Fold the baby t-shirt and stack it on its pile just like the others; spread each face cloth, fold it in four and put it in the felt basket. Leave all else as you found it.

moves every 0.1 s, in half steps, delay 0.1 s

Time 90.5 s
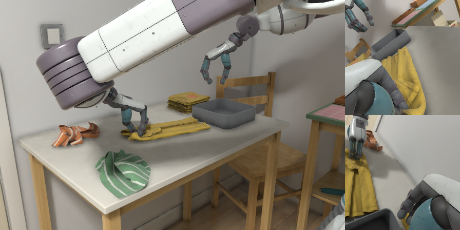C518 R544570577500600500402500520032t521532653i530584655m506584655e679485563 L466609520512599508417514446000t514445650i525433654m505431654e451531399

Lt512471487m502511495
hold
Lm501512494
Li503523489
Lt511471486
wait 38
L498504500500500500500
L498504498
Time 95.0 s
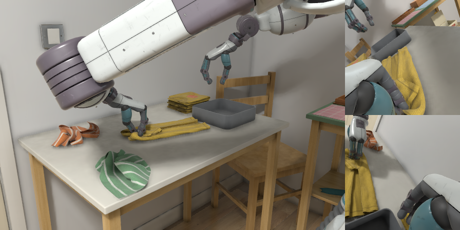C518 R544570577500600500402500520032t521532653i530584655m506584655e679485563 L465609520512599508417515446000t514445650i526432654m505431654e451531399

L496504496500500498500
L492498494502500498500
L490494490502500498500
L490490490502502496500
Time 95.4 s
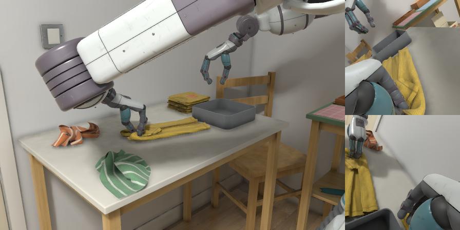C518 R544570578500600500402500520032t521532653i530584655m506584655e679485563 L464608519513599509417516446000t514445650i526432654m505431654e451532398

L490486492502502496500
L490486492502500496500
L492486490
L492486488
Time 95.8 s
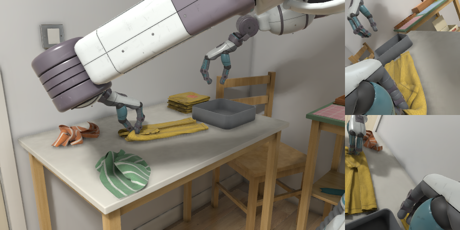C518 R544570578500600500402500520032t521532653i530584655m506584655e679485563 L462605518516598511418519447000t514445650i526432654m505431654e450531396

L490484490
L490484490
L492484490
L490482488500498500500
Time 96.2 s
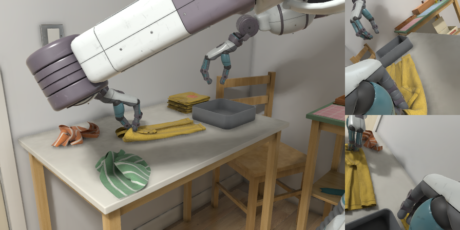C518 R544570577500600500402500520032t521532653i530584655m506584655e679485563 L460601515516598511418519447000t514445650i526432654m505431654e449530393

L486480486
L486480484500496500500
L488480484e490484480
L486480484500496498500
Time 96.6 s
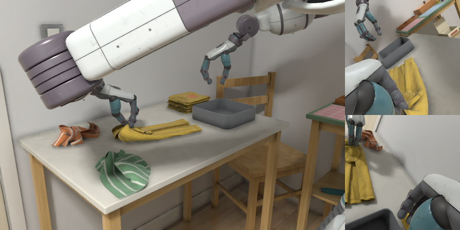C518 R544570577500600500402500520032t521532653i530584655m506584655e679485563 L458597512516598511419519445000t514445650i526432654m505431654e447527389

L484478484
L488478484500496500500
L488480486500496500500
L488480486
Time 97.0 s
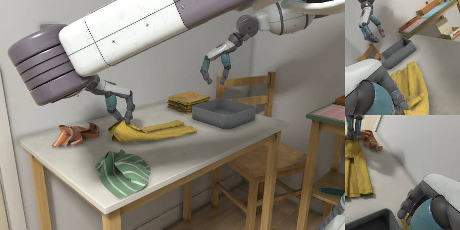C518 R544570578500600500402500520032t521532653i530584655m506584655e679485563 L455592509516598512421519442000t514445650i526432654m505431654e445525384

L490482486500498500500
L490484488500496500500
L490488490
L492490492
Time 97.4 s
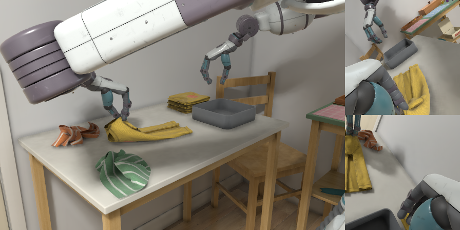C518 R544570577500600500402500520032t521532653i530584655m506584655e679485563 L452589506516598512422520441000t514445650i526432654m505431654e444523381

L494492496500498500500
L496496498
L498498498
hold
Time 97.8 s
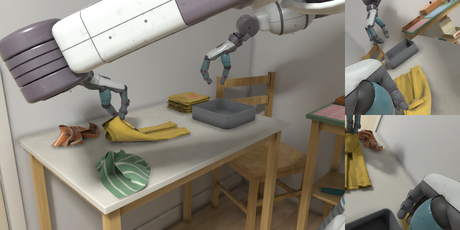C518 R544570578500600500402500520032t521532653i530584655m506584655e679485563 L451587506515598512422520440000t514445650i526432654m505431654e444523380

hold
hold
L504498502
L508496506498502502500
L512490510496502506500
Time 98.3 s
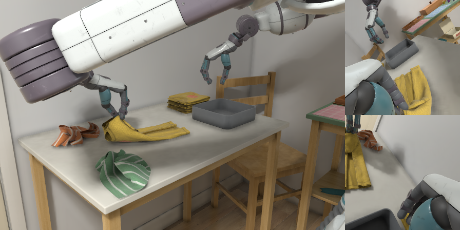C518 R544570577500600500402500520032t521532653i530584655m506584655e679485563 L452587506515598512422519440000t514445650i526432654m505431654e444522381

L518488512494502506500e492480514
L522486516494502508500
L526484519494502510500
L530482519492504510500
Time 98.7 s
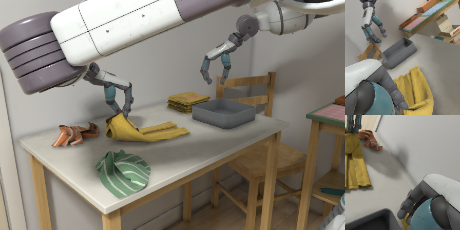C518 R544570577500600500402500520032t521532653i530584655m506584655e679485563 L455585509510599508420513441000t514445650i526432654m505431654e443519384

L530482521490504510500
L530484521492502512500
L532486523492502512500
L530490521492502510500
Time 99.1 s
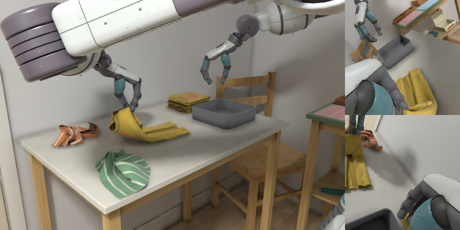C518 R544570578500600500402500520032t521532653i530584655m506584655e679485563 L462581513502600502418502442000t514445650i526432654m505431654e442515391

L530492521492502510500e499478536
L530498519492500510500e499478534
L528500519492500512500
L528504519492500512500
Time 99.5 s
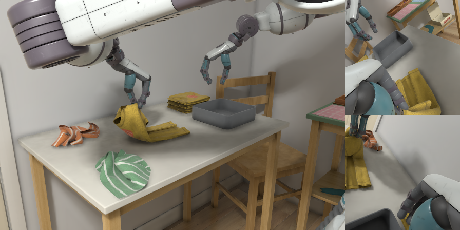C518 R544570578500600500402500520032t521532653i530584655m506584655e679485563 L468580517494600495418492443000t514445650i526432654m505431654e442511399

L530504521492500512500
L530504521492500512500
L532508519492500512500
L530508521492500512500
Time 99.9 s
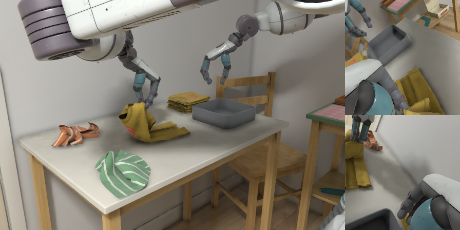C518 R544570577500600500402500520032t521532653i530584655m506584655e679485563 L474581521485598489419481444000t514445650i526432654m505431654e443509407

L528508521492500512500
L528510521492500510500
L528512517492500510500e511488542
L526512515494500510500
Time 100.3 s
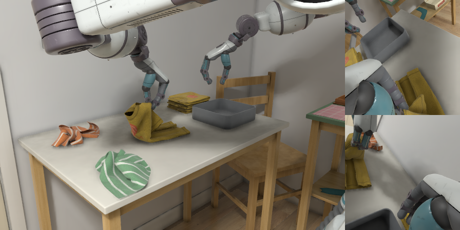C518 R544570577500600500402500520032t521532653i530584655m506584655e679485563 L479583525477596484421472445000t514445650i526432654m505431654e446507416

L524508516494500510500
L520512514494500508500
L520514516496500508500
L518518514496500508500
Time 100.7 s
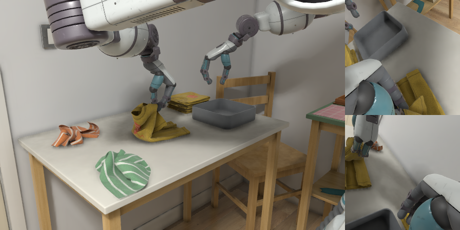C518 R544570577500600500402500520032t521532653i530584655m506584655e679485563 L484586528471593479423464447000t514445650i526433654m505431654e448506424

L520520514494500508500
L518522514494500508500
L520524514496502506500
L518526512496500506500
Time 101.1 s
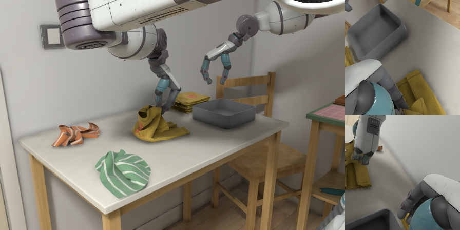C518 R544570577500600500402500520032t521532653i530584655m506584655e679485563 L488590531465591476426458448000t514445650i526433654m505431654e452508430

L518526512496500508500
L516524512496500508500
L516524510496500506500
L514522508496500504500e514500526
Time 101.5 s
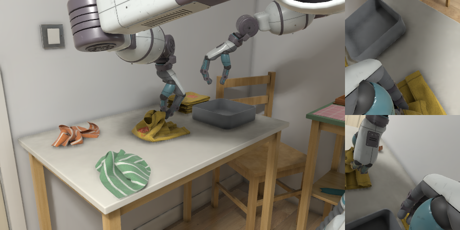C518 R544570577500600500402500520032t521532653i530584655m506584655e679485563 L491595533461588473428452450000t514445650i526433654m505431654e456510436

L514520508496502504500
L510516508498500504500
L508516506498500504500
L504510504
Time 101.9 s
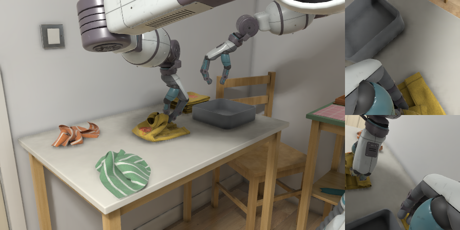C518 R544570578500600500402500520032t521532653i530584655m506584655e679485563 L494600535458586471429449451000t514445650i526433654m505431654e459510440

L502506502
hold
hold
L500500500
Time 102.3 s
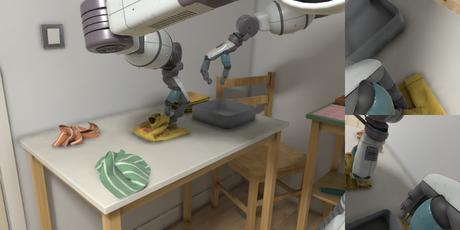C518 R544570577500600500402500520032t521532653i530584655m506584655e679485563 L494601535458586470430448451000t514445650i526433654m505431654e459510441

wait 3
L502502500
L502504502
L502506502502500498500
L502506502
L502506502502500496500
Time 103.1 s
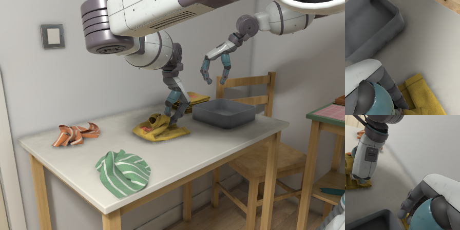C518 R544570578500600500402500520032t521532653i530584655m506584655e679485563 L494602536458586471429449451000t514445650i526433654m505431654e459511441

L502506502504500496500t511472487
L502504502506500494500t510480492i503518493m502508496
L502502502506500492500t508496500i503507498m501503499
L502500502506500490500t507511503i503495500m501496500
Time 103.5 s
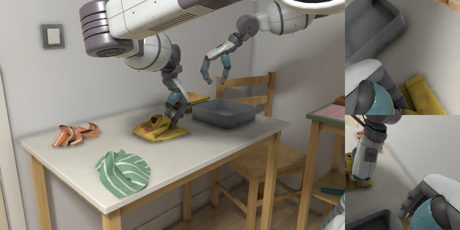C518 R544570578500600500402500520032t521532653i530584655m506584655e679485563 L495603536462589474427453449000t515445650i528433654m506431654e459513438

L502500502508500488500t506510503i501496500m500497501
L502500502510500486500t507514503i501492501m500494501
L502500500512500486500t503507501i500496501m500498501
L502500502512500484500t500506500i500495500m500495500
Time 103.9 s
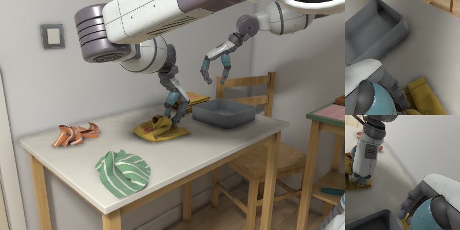C518 R544570578500600500402500520032t521532653i530584655m506584655e679485563 L496603537470593479424463447009t522457653i530427654m506428654e457517433

L502498502512500482500t499500500i500499500m500498500
L502500500512500482500t499503500i500497500m500495500
L502500502514500484500t499501500m500498500
L500502502512500484500t500505500i500495500m500495500
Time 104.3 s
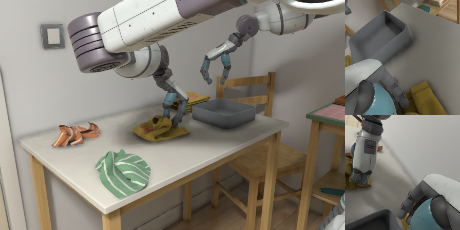C518 R544570577500600500402500520032t521532653i530584655m506584655e679485563 L497603538482598488420478444016t522460653i530424655m506424654e455522426

L502502500512500482500t500507500i500493500m500493500e495520472
L502500502514500482500m500494500
L502500500514500482500
L502498502514500480500
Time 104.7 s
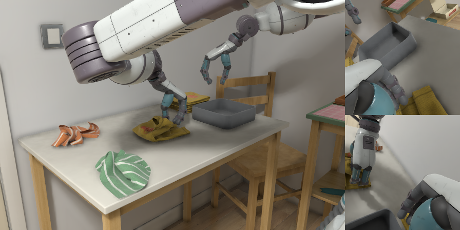C518 R544571578500600500402500520032t521532653i530584655m506584655e679485563 L498603538495600497418494443029t521467653i530417655m506417654e455527420

L502500502514500478500
L502500502514500480500
L504500502514500482500
L502500502510500486500
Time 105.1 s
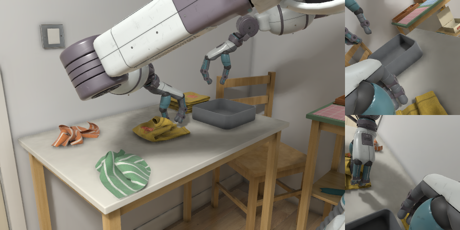C518 R544570577500600500402500520032t521532653i530584655m506584655e679485563 L499603539510599507418512443030t521467653i530417655m506417654e457534414

L502502500506500490500
L500500500
hold
hold
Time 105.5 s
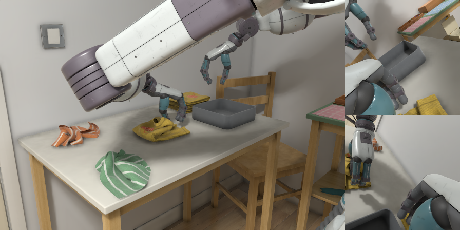C518 R544570577500600500402500520032t521532653i530584655m506584655e679485563 L500602539516598511419519444030t521467653i530416655m506417654e458536413

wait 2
L502500502
L504500502
L506500504502500500500
L508500506502500498500
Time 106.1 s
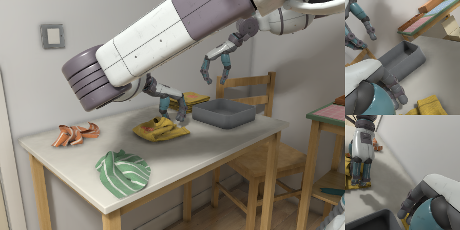C518 R544570578500600500402500520032t521532653i530584655m506584655e679485563 L501602540516598511419519444030t521467653i530416655m506417654e458536413

L510500508
L512500510502500498500
L516500510
L516500510502500498500
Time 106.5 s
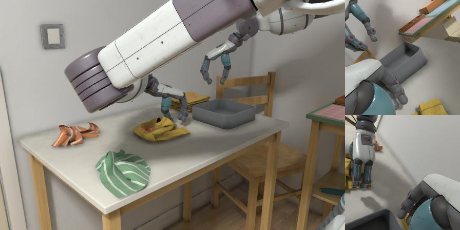C518 R544570577500600500402500520032t521532653i530584655m506584655e679485563 L503603542517598512420521444030t521467653i530416655m506417654e459538414

L516500512502500498500e504500510
L514500512502500498500
L514500512502500498500
L514500510
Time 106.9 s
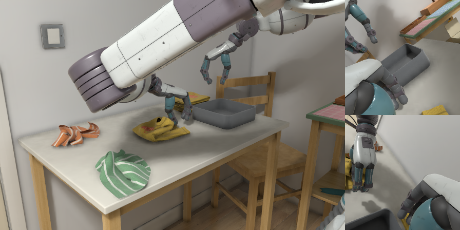C518 R544570578500600500402500520032t521532653i530584655m506584655e679485563 L507602544519597513420523445030t521467653i530416655m506417654e460538416

L514500510502500498500
L512498510
L510500508
L508498506
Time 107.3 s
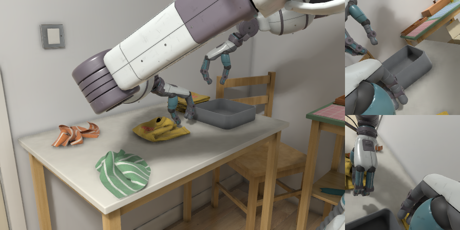C518 R544570577500600500402500520032t521532653i530584655m506584655e679485563 L509602546520597514420524445030t521467653i530416655m506417654e462539418

L506496504
L504490504
L504482502
L504476502
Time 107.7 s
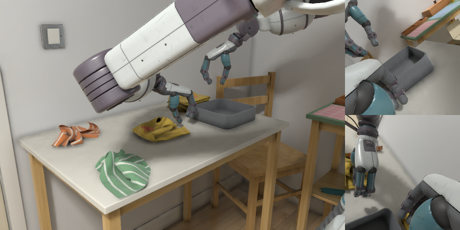C518 R544570577500600500402500520032t521532653i530584655m506584655e679485563 L511600547520597514420524445030t521467653i530416655m506417654e461538419

L504470502498500502500
L504466504e486472508
L504464504498500504500e486470508
L504464502e488476506
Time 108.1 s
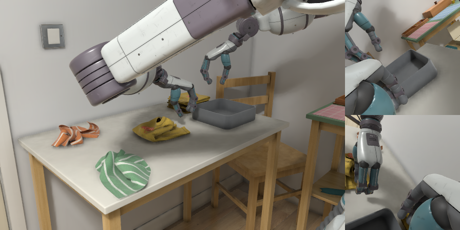C518 R544570578500600500402500520032t521532653i530584655m506584655e679485563 L511593548518598513420522444030t521467653i530416655m506417654e459533420

L504470500498500502500
L500472500498500502500
L498474498498498502500
L492478494498498502500
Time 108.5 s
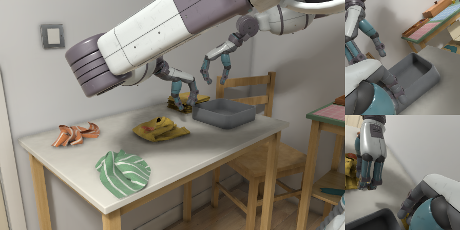C518 R544570577500600500402500520032t521532653i530584655m506584655e679485563 L511587547516598512420520444030t521467653i530416655m506417654e457530420

L484478488496496502500
L476478484498494502500
L468478479498492504500
L463480473498490504500
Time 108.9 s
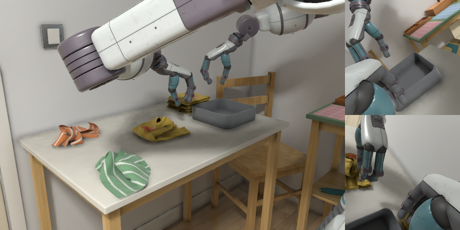C518 R544571578500600500402500520032t521532653i530584655m506584655e679485563 L506583544513599511422517440030t521467653i530416655m506417654e453526416

L459478471496488502500e473476463
L455480469496488502500e473474459
L451480467498488502500e477476456
L453480467498486502500
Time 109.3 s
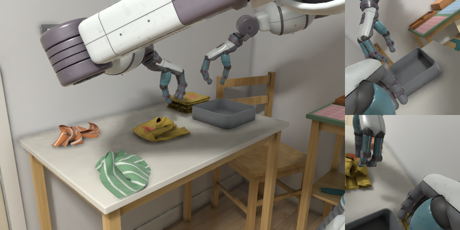C518 R544570578500600500402500520032t521532653i530584655m506584655e679485563 L497578538510599510427514433030t521467653i530416655m506417654e448521408

L453484467498486502500
L455486467496488502500
L455486471496488502500
L462486475498490502500
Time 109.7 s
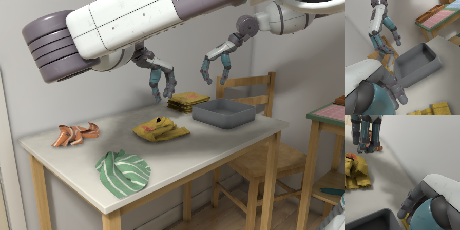C518 R544570577500600500402500520032t521532653i530584655m506584655e679485563 L487575531507599509434512426030t521467653i530416655m506417654e444518399

L466490477498492502500
L472492481498492502500e490484474
L480494486e492486482
L488498490498496500500
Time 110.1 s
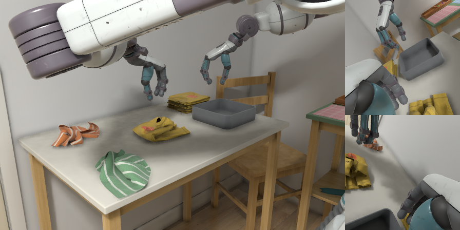C518 R544570577500600500402500520032t521532653i530584655m506584655e679485563 L481573526506599509438510422030t521467653i530416655m506417654e443515393

hold
L498498500500500500500
hold
hold
L498500498500498500500
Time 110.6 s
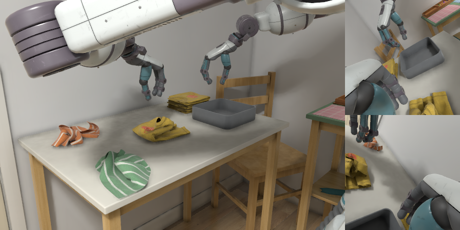C518 R544570578500600500402500520032t521532653i530584655m506584655e679485563 L480573526506599508439510422030t521467653i530416655m506417654e442515392

R498500498500498500500 L496498494500496500500
R494500496500496500500 L494496488500494500500
R492500494500496500500 L492494482500492500500
R490500492500494500500 L488494476498488502500
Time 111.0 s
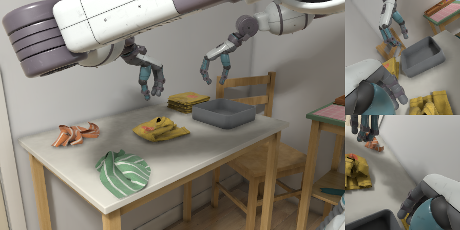C518 R543571577500600500402500518032t521532653i530584655m506584655e678485563 L479572524505600508442510419030t521467653i530416655m506417654e442514389

R488500490500494500500 L483492472498484502500
R486500488500492500500 L481490470498482500500
R486500488500492500500 L477490464498480500500
R484500486500490500500 L477488462498478500500e491480452
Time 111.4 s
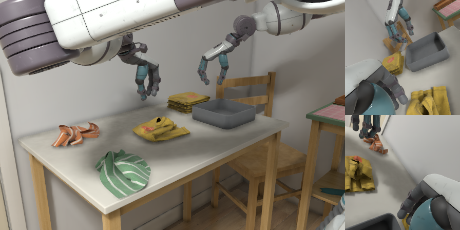C518 R541571575500600500401500512032t521532653i530584655m506584655e676486564 L475570517503600507453508412030t521467653i530416655m506417654e440512381

R482500486500490500500 L475488458496476502500
R482500486500490500500 L473486457496474502500
R482500486500490500500i500501500m500501500 L473488455496474500500
R478500482500490500500 L471488453498472500500
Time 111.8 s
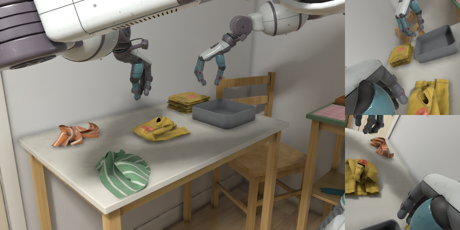C518 R537570572500600500400500505033t521532653i530584655m506584655e673488566 L469567508501600505470505405030t521467653i530416655m506417654e439508370

R474502479500490500500t500499500 L471488453496472500500
R466502475500488500500 L469486453496470500500
R459504469500484498500i500501500m500501500 L469486453496470500500e503482448
R453506465500482498500t500499500 L469488453496470500500e503482450
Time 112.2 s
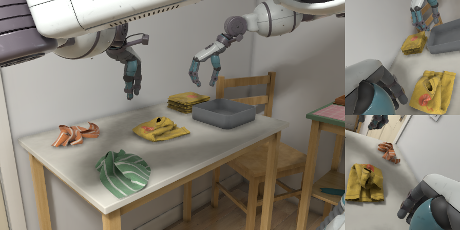C518 R530571566501600500400501495034t521531653i530585655m506585655e666491569 L463565498500600503492503400030t521467653i530416655m506417654e440505358

R447508459500482498500t500499500 L469488455498470500500e505486454
R445510455500480498500t500498500i500501500m500501500 L471490457498470500500
R441508453500480498500e432518517 L471490457498470500500
R437510451500480498500i500501500m500501500 L471490461498470500500
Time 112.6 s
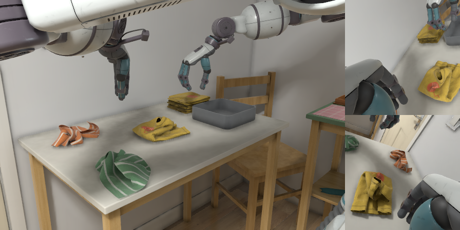C518 R518573557502600501402502481037t521529653i530587655m506586655e653496572 L456562488500600501515501401030t521467653i530416655m506417654e441503348

R435512447500478498500 L473492465498472500500
R433512445500478498500t500499500i500501500m500502500 L475494468498472500500
R433512447502478496500m500501500 L477494470498474500500
R435514449502480498500t500498500i500501500m500501500e416518506 L477496472498474500500
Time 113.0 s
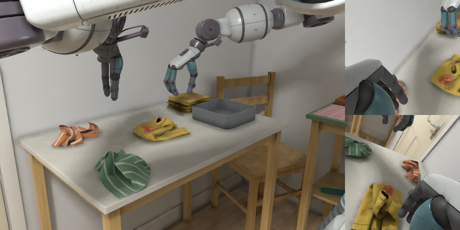C518 R504575546504600502406505465039t521529653i530588655m506588655e636501574 L451561481500600500535500406030t521467653i530416655m506417654e443502342

R437516449502480498500 L477496472500472500500
R439516449500480498500i500502500m500501500 L480496474502470500500
R441516451500482498500i500501500 L480496474502468502500t500501500i500499500m500499500
R445516457502484498500t500499500i500501500m500502500 L479498472502468502500e506496486
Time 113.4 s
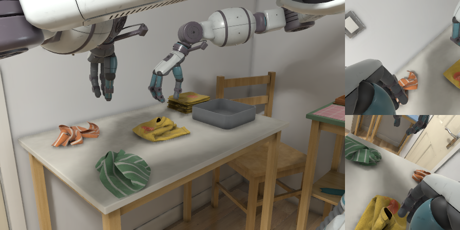C518 R491579535506600503412506452041t521527653i530589655m506589655e618506574 L446560475500600501555501416031t521467653i530416655m506416654e444502338

R451518461502486498500m500501500 L479496472502466502500e504494488
R457518465500490500500t500498500i500501500m500502500 L478496474502466502500
R463518469500492500500m500501500 L480498474500466502500t500501500
R470516477500494500500t501498500i500502500m500501500 L480496474502464504500
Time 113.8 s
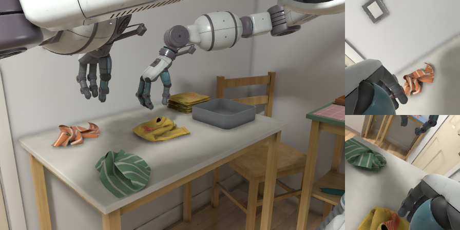C518 R482583527507600504417508445044t521526653i530590655m506591655e606509572 L442559469498600502574503433032t521468653i530416655m506416654e445502335

R476518482500494500500 L482496476502464504500
R484524486e478506494 L482500476500466504500
R488526490 L484500478500468504500i500499500m500499500
R488528494 L484498480500470504500
